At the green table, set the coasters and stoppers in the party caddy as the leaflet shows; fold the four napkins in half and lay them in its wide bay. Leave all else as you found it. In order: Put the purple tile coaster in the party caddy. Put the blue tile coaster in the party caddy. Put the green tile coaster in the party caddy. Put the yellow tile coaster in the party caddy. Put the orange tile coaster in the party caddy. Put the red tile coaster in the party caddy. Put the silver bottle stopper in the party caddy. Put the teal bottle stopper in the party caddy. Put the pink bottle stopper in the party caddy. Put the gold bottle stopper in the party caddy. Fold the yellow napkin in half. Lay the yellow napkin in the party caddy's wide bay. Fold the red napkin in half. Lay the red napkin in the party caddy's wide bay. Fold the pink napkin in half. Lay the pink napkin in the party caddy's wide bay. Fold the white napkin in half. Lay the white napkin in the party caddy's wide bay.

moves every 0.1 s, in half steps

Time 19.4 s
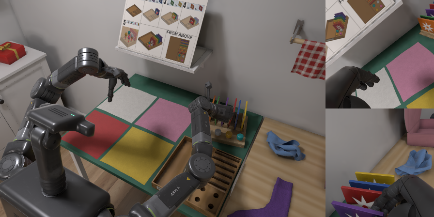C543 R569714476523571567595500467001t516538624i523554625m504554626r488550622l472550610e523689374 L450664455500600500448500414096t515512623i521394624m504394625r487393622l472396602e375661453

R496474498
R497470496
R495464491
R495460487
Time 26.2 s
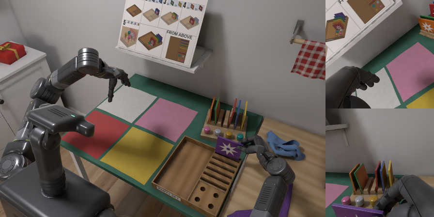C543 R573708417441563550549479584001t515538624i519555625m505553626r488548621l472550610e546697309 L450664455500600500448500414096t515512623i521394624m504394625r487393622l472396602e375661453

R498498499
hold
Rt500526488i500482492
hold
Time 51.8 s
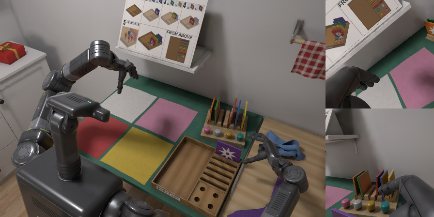C543 R580708413438560551537465586096t515489623i523600626m506604625r490540566l479539560e550703312 L458664468500600500448500414096t515512623i521394624m504394625r487393622l472396602e383661466

R495476511495518502500t500505501i501502499m500498500
R496468514492524503500t499505501i501503499m500499500
R497462516491528505500t500512502i501500500m500495500r500500498l500500498
R497462521491530505500t500504500i500501499r499500500l500499500
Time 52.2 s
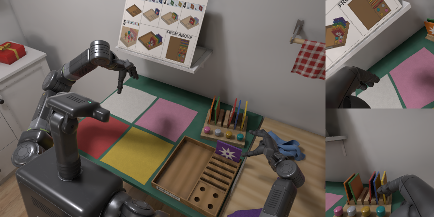C543 R580702416445561557551470581089t515496625i524598627m506602625r490540566l479539559e550699307 L458664468500600500448500414096t515512623i521394624m504394625r487393622l472396602e383661466

R497468525491532505500t500503500i500498499m500495500
R497478530492532503500t500500499i500497498m500495500r500500501l500500501
R497486534491532505500t500503500i500497498m500495500
R497494539493532506500t500504500m500495500
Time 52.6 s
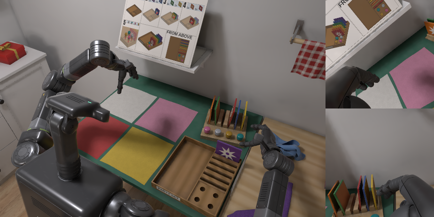C543 R581698422457564564569477569079t515500625i523592626m506595625r490540566l478539560e551694307 L458664468500600500448500414096t515512623i521394624m504394625r487393622l472396602e383661466

R497496543493532506500t500504500i500501499m500495500
R499498544491532505500t500504500i500496500m500495500
R499498544491532505500t500502500i500498500m500499500
R498500546491534505500t500511500i500493500m500495499r500500498l501500498
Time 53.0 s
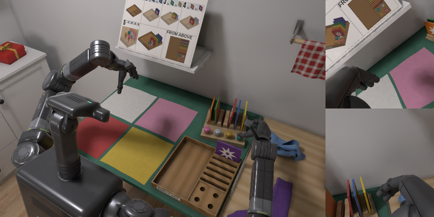C543 R581698430468566568582483555071t515504625i523590626m506590625r490540566l478539560e553695313 L458664468500600500448500414096t515512623i521394624m504394625r487393622l472396602e383661466

R499500544491534505500t500503500i500497500m500495500r499500500l501500500
R499500544491532505500t500503500i500496500m500495500r500500501
R498498546491532505500t499503500i500496500m500495501r500500501l500500501
R498498546491532505500t500503500i500496500m500495500
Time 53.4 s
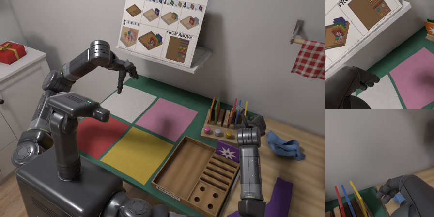C543 R582699441483569570594490533060t515510625i523585626m506584625r490540566l479539560e554697326 L458664468500600500448500414096t515512623i521394624m504394625r487393622l472396602e383661466

R497498543491532505500t500503500i500495500m500495500
R498500541490532502500t500503500i500495500m500495500e496496575
R497500543490530502500t500503500i500495500m500495500e493492576
R499498544492530503500t500504500i500495500m500495500
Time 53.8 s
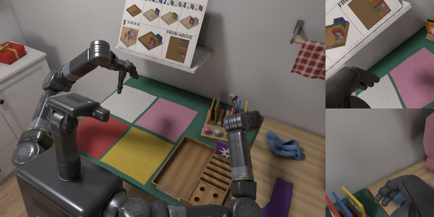C543 R583699450496574568599494512049t515514625i523579626m506578625r490540566l479539560e553697341 L458664468500600500448500414096t515512623i521394624m504394625r487393622l472396602e383661466

R499500544491530505500t500504500i500495500m500495500
R498498546491532505500t500504500i500495500m500496500
R496498547491532505500t500505500i500495500m500495500
R496498547491532505500t500505500i500495500
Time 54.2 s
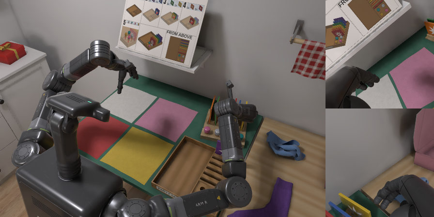C543 R583700459508578562599498490039t515519625i523572626m506572625r490540566l479539560e549694359 L458664468500600500448500414096t515512623i521394624m504394625r487393622l472396602e383661466

R499500544492530503500t500505500i500495500m500495500
R499502539492526503500t500505500
R500506533495522502500t500506500i500496500m500496500
R501508527497516501500t500503499i500498499m500499499
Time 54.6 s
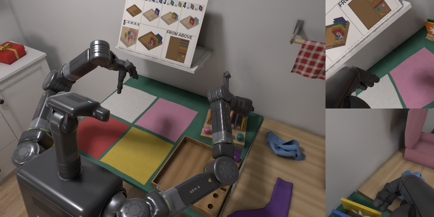C543 R584701468517581556596500471027t515525625i523567626m506567625r490540566l479539560e541690374 L458664468500600500448500414096t515512623i521394624m504394625r487393622l472396602e383661466

R501512521497510501500t500509498i500495499m500495499r500500498l500500499
R502514514t500503500i501498500m500498500r499500500l501500500
R503516512t500504499i500499500m500499500r500500499
R504518511t501511497i499495499m500495498r500500498l500500498
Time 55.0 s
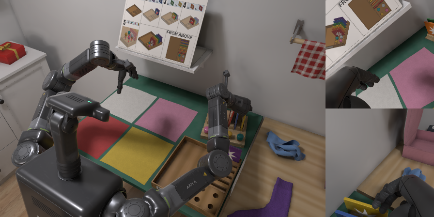C543 R585705472519582554594500467018t515530624i524564625m506564625r490540566l479539559e538690379 L458664468500600500448500414096t515512623i521394624m504394625r487393622l472396602e383661466

R504516511t500502500i500498500m500498500r500500501l500500501
R500514509t500502500m500498500r500500501l500501500
R501510507t499495502m500501501l500500501
R500506504t499500500i500499500m500499500
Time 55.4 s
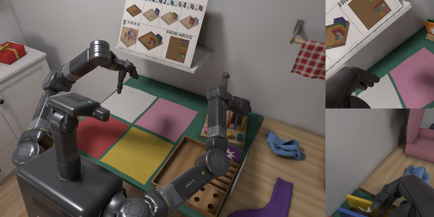C543 R586708474519582554595500467012t516534623i524562625m506561624r490540566l479540559e536690381 L458664468500600500448500414096t515512623i521394624m504394625r487393622l472396602e383661466

Rt501509498i499495499m500495499r500501498l500500498
R498500499t500502500i500499500m500499500r500501500l501500500
Rt500496501i500501501m500502501r500500501
Rt499493502
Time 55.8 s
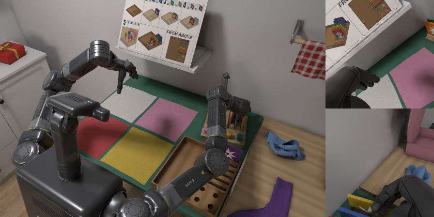C543 R586709475519582554594500467008t515536623i523560625m506560625r490541566l479539559e536691382 L458664468500600500448500414096t515512623i521394624m504394625r487393622l472396602e383661466

Rl500500501
hold
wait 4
R501498503
R503500508
